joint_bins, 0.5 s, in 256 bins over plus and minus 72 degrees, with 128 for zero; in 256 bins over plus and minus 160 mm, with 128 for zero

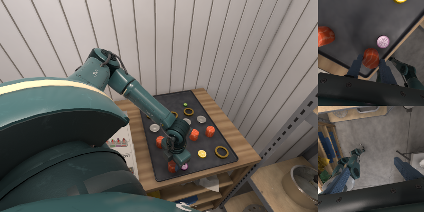R joints 77 140 -42 135 -54 108 -155, 113 -427 437, 0 0 -100, -34 -94 0, 110. L joints 76 59 -119 119 -119 60 66, 320 256 53, 0 1 -100, -7 -100 -1, 41. Torso joints 498. Base. Head 50 42. Camera 83 64 633, 48 57 -67, 77 -64 0

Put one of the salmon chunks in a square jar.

128 128 127 128 128 128 128 255 134 131 128 134 133 133 127 87 129 128 128 128 128 128
